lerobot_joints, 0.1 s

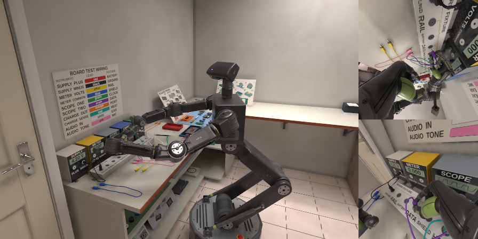R joints 81 -2 -84 47 74 -33 68, 663 171 74, -3 72 -70, 100 0 -4, 1, tips 14 35 124, 17 57 126, 7 45 63, -10 43 56, -22 42 51. L joints 68 33 -33 42 112 -105 112, 593 216 163, 7 -98 20, 23 21 95, 12, tips 15 -28 124, 15 -65 125, 6 -44 74, -10 -40 66, -22 -39 60. Torso joints 290. Base. Camera 203 1344 665, 8 -94 -32, -100 -7 -2
{"right_j1.pos": 80.8, "right_j2.pos": -2.0, "right_j3.pos": -84.4, "right_j4.pos": 46.9, "right_j5.pos": 73.5, "right_j6.pos": -33.4, "right_j7.pos": 68.3, "right_grip.pos": 1, "right_thumb_x.pos": 14.2, "right_thumb_y.pos": 35.2, "right_thumb_z.pos": 124.0, "right_index_x.pos": 16.7, "right_index_y.pos": 57.3, "right_index_z.pos": 125.7, "right_middle_x.pos": 6.7, "right_middle_y.pos": 44.8, "right_middle_z.pos": 63.2, "right_ring_x.pos": -10.0, "right_ring_y.pos": 43.1, "right_ring_z.pos": 56.1, "right_little_x.pos": -22.1, "right_little_y.pos": 42.1, "right_little_z.pos": 50.9, "left_j1.pos": 68.2, "left_j2.pos": 33.1, "left_j3.pos": -33.5, "left_j4.pos": 42.0, "left_j5.pos": 111.7, "left_j6.pos": -104.6, "left_j7.pos": 111.8, "left_grip.pos": 12, "left_thumb_x.pos": 15.3, "left_thumb_y.pos": -27.6, "left_thumb_z.pos": 124.3, "left_index_x.pos": 15.2, "left_index_y.pos": -65.4, "left_index_z.pos": 125.3, "left_middle_x.pos": 6.3, "left_middle_y.pos": -43.7, "left_middle_z.pos": 74.4, "left_ring_x.pos": -10.0, "left_ring_y.pos": -40.2, "left_ring_z.pos": 65.7, "left_little_x.pos": -21.6, "left_little_y.pos": -39.1, "left_little_z.pos": 59.7, "t1.pos": 290.4, "forward.pos": 0.0, "left.pos": 0.0, "turn_left.pos": 0.0}

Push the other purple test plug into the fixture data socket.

{"right_j1.pos": 80.5, "right_j2.pos": -2.2, "right_j3.pos": -84.8, "right_j4.pos": 47.1, "right_j5.pos": 72.0, "right_j6.pos": -32.6, "right_j7.pos": 70.2, "right_grip.pos": 1, "right_thumb_x.pos": 16.0, "right_thumb_y.pos": 44.0, "right_thumb_z.pos": 121.2, "right_index_x.pos": 17.8, "right_index_y.pos": 48.6, "right_index_z.pos": 122.7, "right_middle_x.pos": 6.6, "right_middle_y.pos": 44.6, "right_middle_z.pos": 63.5, "right_ring_x.pos": -9.9, "right_ring_y.pos": 43.5, "right_ring_z.pos": 56.0, "right_little_x.pos": -21.6, "right_little_y.pos": 41.5, "right_little_z.pos": 51.2, "left_j1.pos": 68.2, "left_j2.pos": 33.1, "left_j3.pos": -33.5, "left_j4.pos": 42.1, "left_j5.pos": 111.7, "left_j6.pos": -104.6, "left_j7.pos": 111.9, "left_grip.pos": 12, "left_thumb_x.pos": 15.5, "left_thumb_y.pos": -27.6, "left_thumb_z.pos": 124.3, "left_index_x.pos": 15.1, "left_index_y.pos": -65.8, "left_index_z.pos": 125.3, "left_middle_x.pos": 6.2, "left_middle_y.pos": -43.7, "left_middle_z.pos": 74.0, "left_ring_x.pos": -10.0, "left_ring_y.pos": -40.8, "left_ring_z.pos": 65.2, "left_little_x.pos": -21.4, "left_little_y.pos": -39.1, "left_little_z.pos": 59.8, "t1.pos": 290.4, "forward.pos": 0.1, "left.pos": -0.1, "turn_left.pos": 0.0}
